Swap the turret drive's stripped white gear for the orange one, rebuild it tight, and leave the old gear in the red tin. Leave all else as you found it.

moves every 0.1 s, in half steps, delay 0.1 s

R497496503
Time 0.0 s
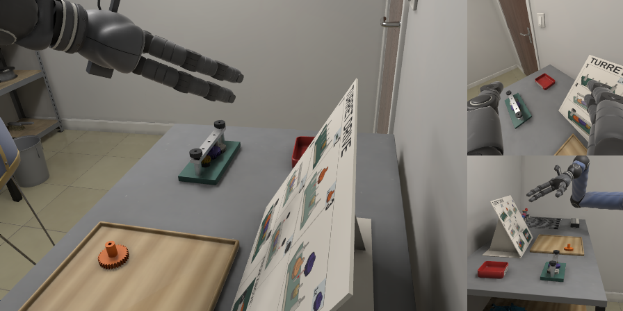C529 R481538398569545556556515419152t500408677i515590678m485590678e393553262

B495500496
B482500488
B470499480
B467499478
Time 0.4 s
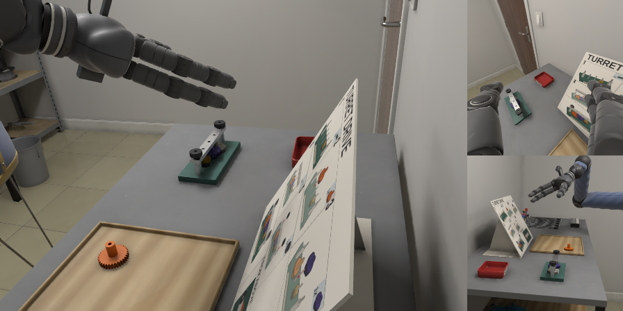C529 R473538392571545554554515417152t500408677i515590678m485590678e380552259

B476499484
R509504506
hold
hold
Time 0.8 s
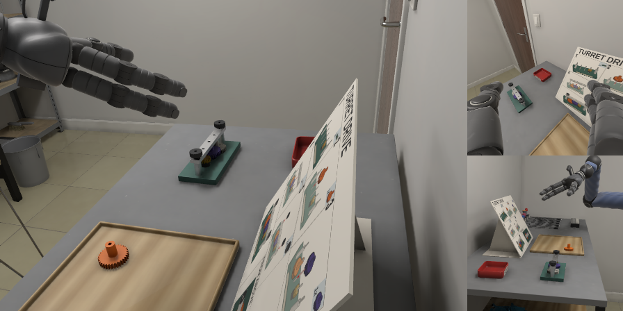C529 R465538387573545552551515416152t500408677i515590678m485590678e370553257

hold
hold
hold
hold
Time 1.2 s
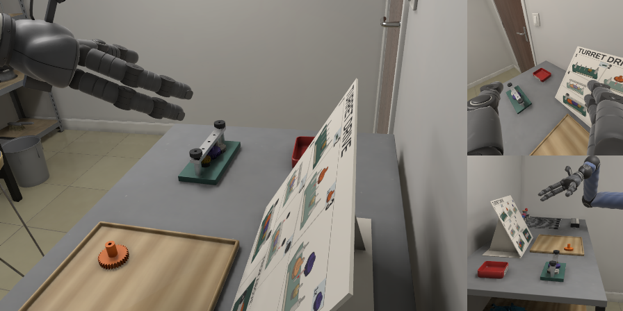C529 R465538386573545552551515415152t500408677i515590678m485590678e369553256

hold
R503502520504504506500t500507500i500493500m500493500
R503506540511510515500t500512500i500488500m500488500
R507510552521520532500t500511500i500489500m500489500
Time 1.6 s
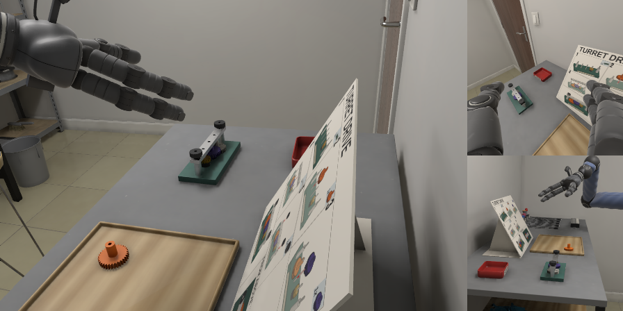C529 R466539390572547551548520415145t500415677i515583679m485583679e376553259

R508510551530530544500t500509499i500490499m500490499
R504506543531534547500t500507500i500489500m500489500
R503504536526534543500t500506500i500489500m500489500e568462540
R502504531523532539500t500506500i500488500m500488500
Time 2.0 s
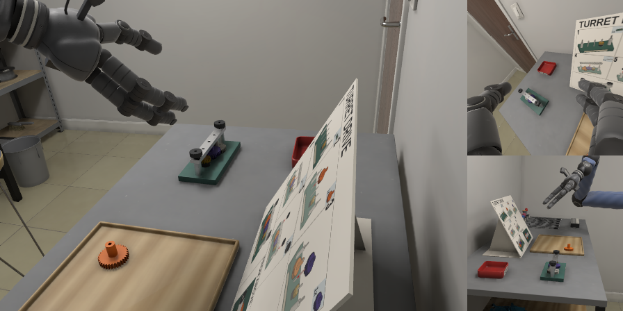C529 R467542398566559547517549415121t500426677i515569678m485569678e395548271

R502502531524532538500t500507500i500489500m500489500
R502504531522534537500t500507500i500489500m500489500e515420510
R503504529520536536500t500508500i500488500m500488500e510412508
R505504530522538537500t500509500i500488500m500488500e514418519
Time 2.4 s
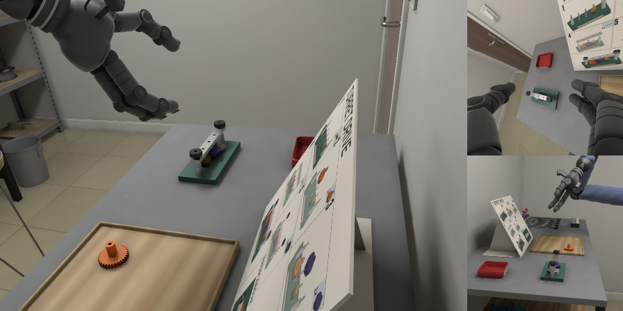C529 R468544404560568542482562424099t500434677i515555678m485555678e402532276

R505504535523542539500t500509500i500488500m500488500e520422525
R505508536523544539500t500509500i500488500m500488500e521426532
R506506539522550541500t500509500i500488500m500488500e526422538
R506508543523558546500t500509500i500488500m500488500e529412551
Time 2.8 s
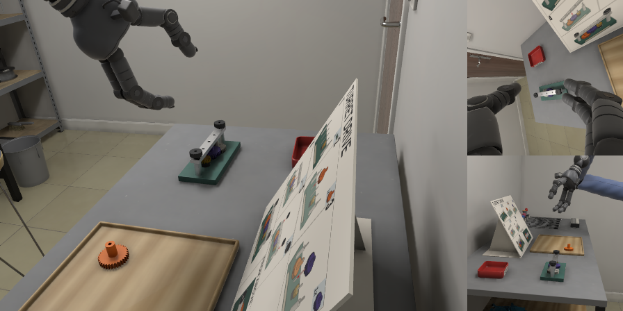C529 R469546411551578536442562447073t500445677i515541678m485541678e407515283

R507508546522566548500t500511500i500488500m500488500e532410558
R508510549522572548500t500511500i500494500m500494500e532412569
R508510551520576547500t500512500i500494500m500494500e525404573
R508510551516578545500t500512500e515390580
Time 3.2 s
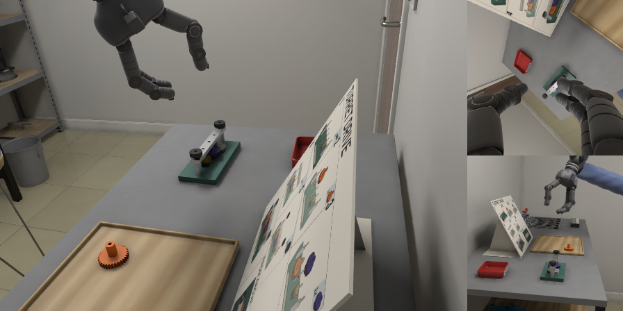C529 R471549421537589526408540494050t500459677i515531678m485531678e414495298

R508508551511580541500t500512500e506380587
R508510551508582540500t500508498i500492498m500492498e502378598
R508512551504586538500t500503500i500499500m500499500e498382607
R509512551501588535500t500502500m500501500e495386619
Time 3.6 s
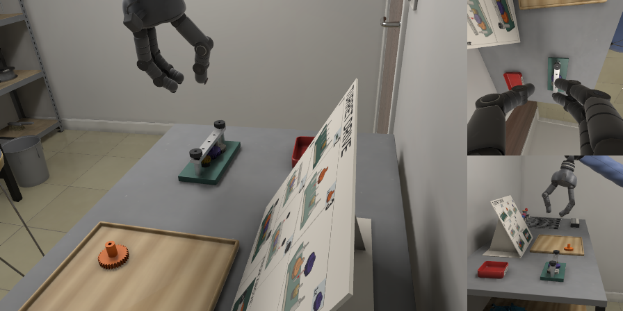C529 R473552431520597514414511551032t500470676i515525677m485525677e414469319

R509512551498588532500e494396627
R509514547495584528500e497418624
R508520540493576523500i500501500e508452609
R506536528494556515500e524492574
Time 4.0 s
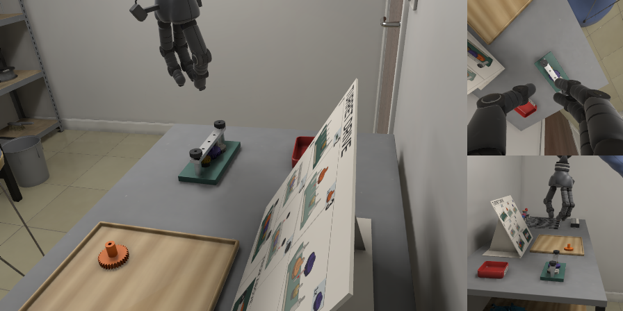C529 R474555440504600503457499591034t500471677i515527678m485527678e413451345

R503548520494534509500
R498546510496516505500
R498534506
R497514503
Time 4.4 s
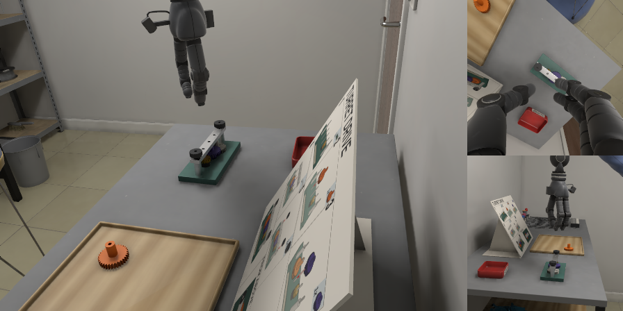C529 R475565443499600499473500596034t500471677i515527678m485528678e419455351

R497502503501500498500
hold
hold
hold
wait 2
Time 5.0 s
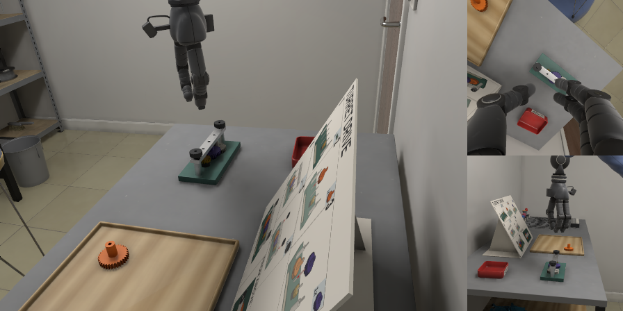C529 R475565443500600500473500596034t500471677i515527678m485528678e419455351

R495496502
hold
hold
hold
R495504496500514500500
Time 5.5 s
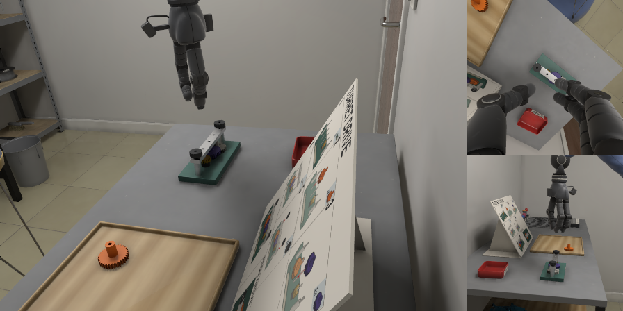C529 R475565443500600500473500596034t500471677i515527678m485528678e419455351

R491514490500532500500
R488520487500554500500e512526475
R488520487501572498500e513530473
R487522484501584498500e515536469
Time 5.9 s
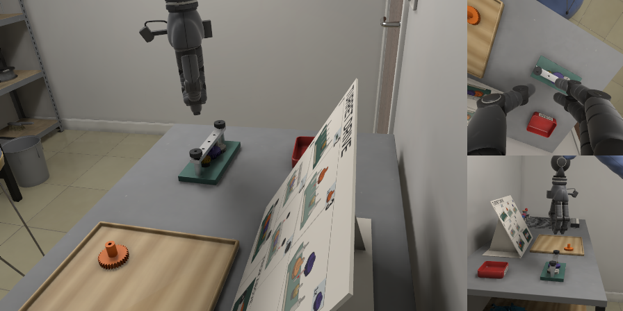C529 R473568440500600500501500600034t500471677i515527678m485528678e421459346

R486526481500590500500e515536469
R487524484500588500500e500510483
R489522489500580500500e497502490
R491516494500566500500e504512489
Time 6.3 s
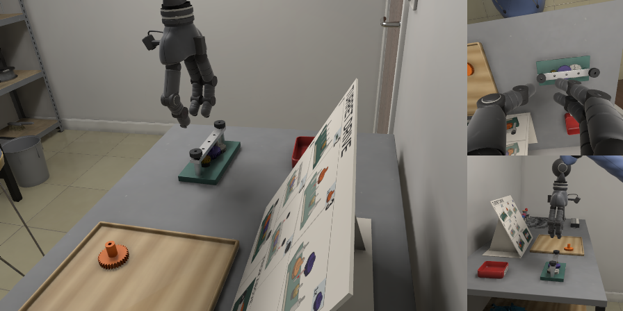C529 R471574436500600500560500580034t500471677i515527678m485528678e421462342

R493516495500554500500e510524485
R495522496500544500500e512526486
R494526498500536500500
R496526500500520500500
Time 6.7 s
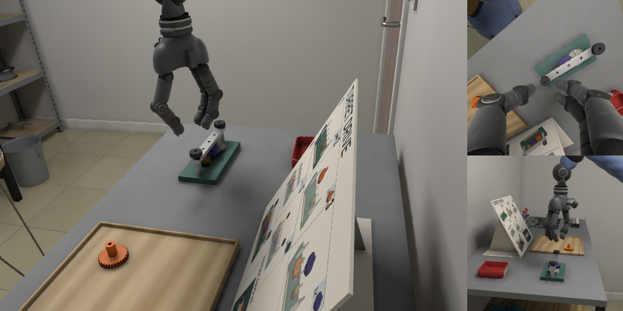C529 R470579435500600500585500553034t500471677i515527678m485528678e424467340

R497526501
R499514502
R497504501501500498500
hold
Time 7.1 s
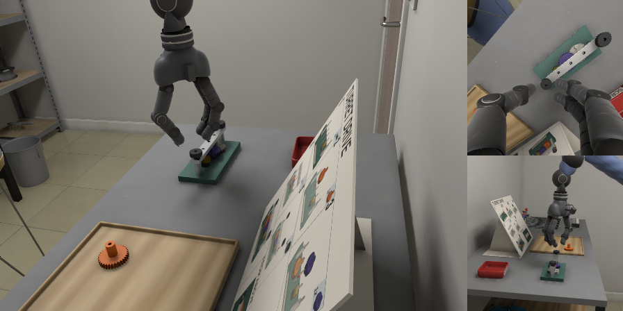C529 R470583435500600500588500548034t500471677i515527678m485528678e425470339

hold
hold
R499504502500506500500
R500512500500514500500
